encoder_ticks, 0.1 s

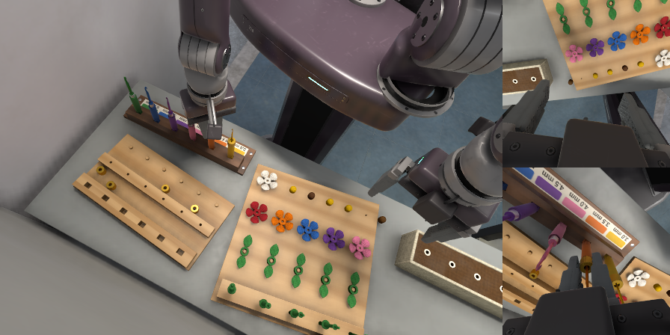R joints -29 12 58 104 2 7 140, 284 -64 119, -1 0 -100, -91 40 1, 17. L joints 40 4 15 148 -2 13 -38, 207 313 246, 0 1 -100, 0 -100 -1, 94. Torso joints 806. Base. Camera 499 199 663, -36 -23 -91, -70 71 10
1721,2183,2707,3230,2075,2124,3644,17,2498,2099,2217,3730,2031,2193,1615,94,806,0,0,2048

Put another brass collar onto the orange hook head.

1716,2201,2690,3241,2056,2113,3890,0,2498,2098,2216,3730,2031,2194,1616,94,806,0,0,2048
